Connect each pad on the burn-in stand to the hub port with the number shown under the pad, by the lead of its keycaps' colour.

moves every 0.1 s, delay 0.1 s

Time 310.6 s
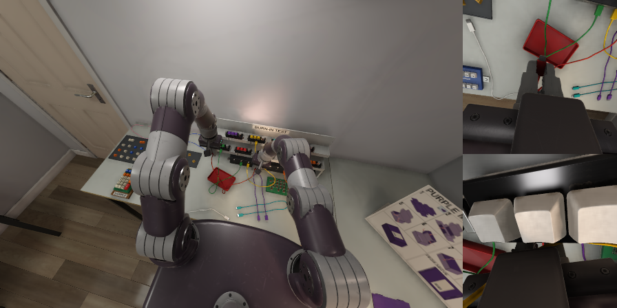C553 R536713384478597513594524478015e551605332 L480667376502600507597500476011e471554330

R502500506
R502500507
R502500508500499501500
hold
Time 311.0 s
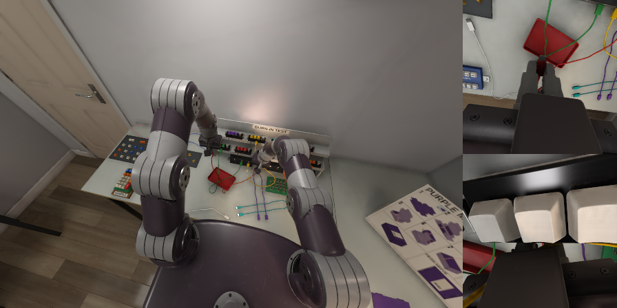C553 R536713385478597513594524478015e551606333 L480667376502600507597500476011e472555332

hold
R502500508
hold
R501500505499500501500
R501500503
R501500502
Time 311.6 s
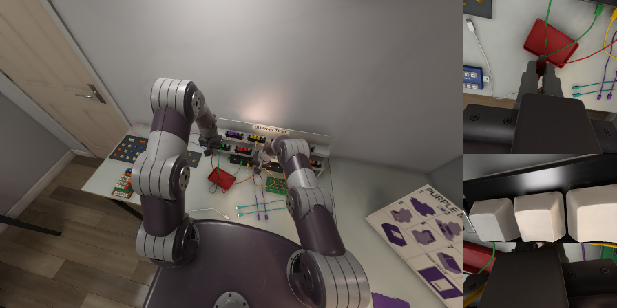C553 R536713385479597514594524478015e551605332 L480667376502600507597500476011e472555332

hold
hold
R501499504
R502499507
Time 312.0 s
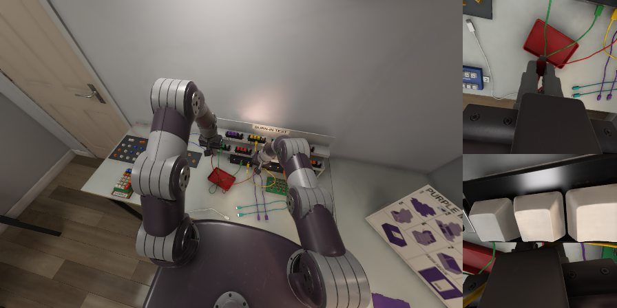C553 R536713384479597514594524478015e551605332 L480667376502600507597500476011e472555331

R503500510499499501500
R504500514500499501500
R504500518
R505500520500499501500
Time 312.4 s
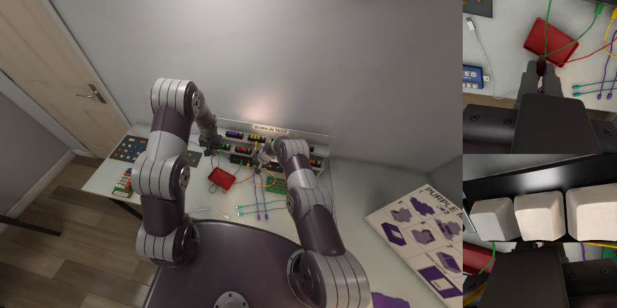C553 R537714387479597516594524478015e551606334 L480667377502600507597500476011e472555333

R505499520
R504499518
R503499511496498502500
R502503504501500500500
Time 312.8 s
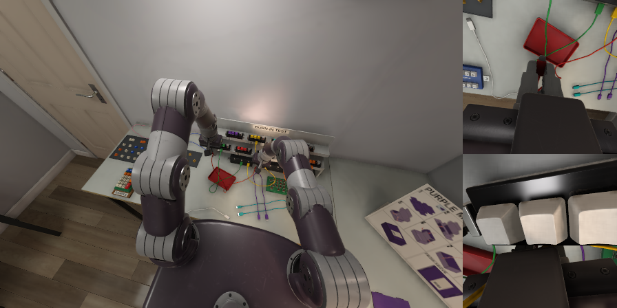C553 R537714387481597517595523478015e551607334 L480667377502600507597500476011e472555333

hold
hold
R502503505500501501500
hold
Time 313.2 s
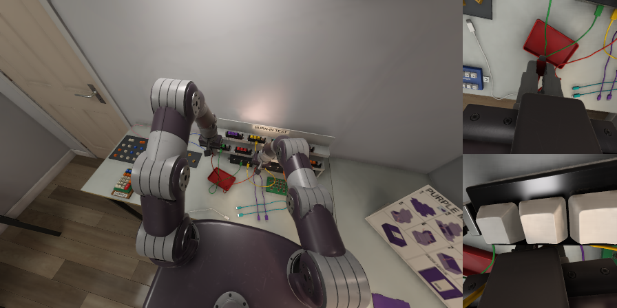C553 R537714386481597517595523478015e550605332 L480667376502600507597500476011e472555331

R502503505500500501500
R501502504497500503500
R501502503496500504500
R501502503496500504500
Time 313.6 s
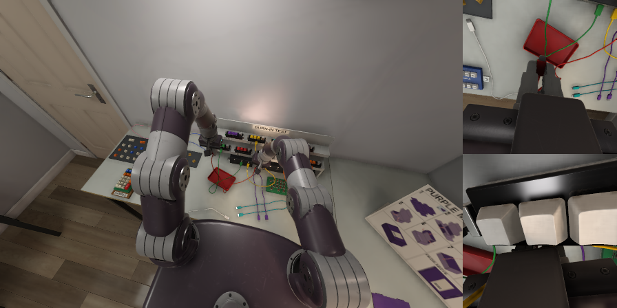C553 R537713386481597517595523477015e551605332 L480667376502600507597500476011e472555332

hold
R501502503496499504500
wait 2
R502502503498500502500 L501500500
R502503504500501501510 L500499499
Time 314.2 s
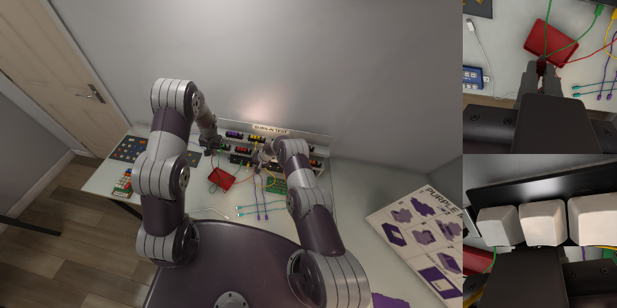C553 R537713386481597516595523477015e551605332 L480667376502600507597500476011e472555332

R502503504500501501509
L501500499
hold
R501502501 L501500500
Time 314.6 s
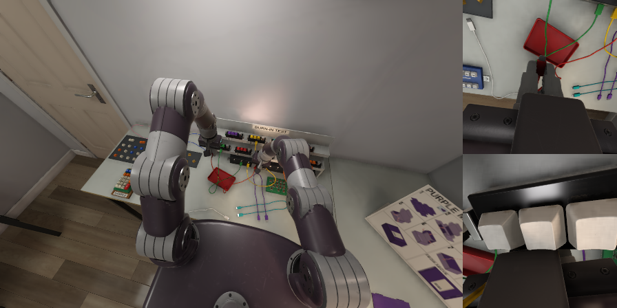C553 R537713387481597517594523476024e550605332 L480667376502600507597500476011e471554331

R502496499
R503488495
R502473490500500500500
R500460485
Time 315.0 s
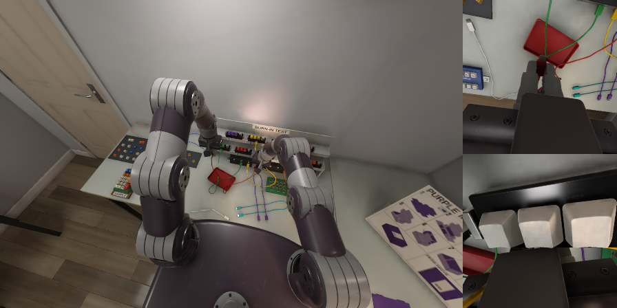C553 R537712385480597516594523476024e551603330 L480667375502600506597500476011e471554329

R499452485
R499447485 L502499498
R499446486 L513499501
R500448486 L527499502
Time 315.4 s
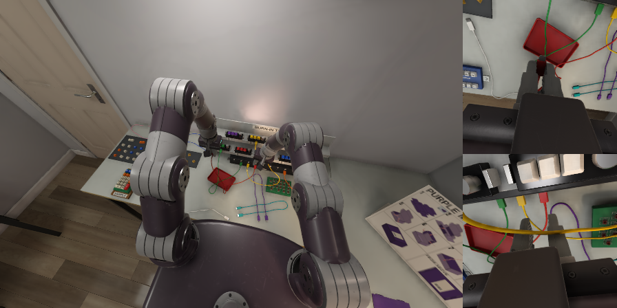C553 R537693380480597517594523476024e550582327 L480667375502600506597500476011e471554330

R507454484499500499500 L541500503
R516462481498500497500 L550500503
R528473477496499494500 L554501503501499499500
R539483474496499492500 L551504504
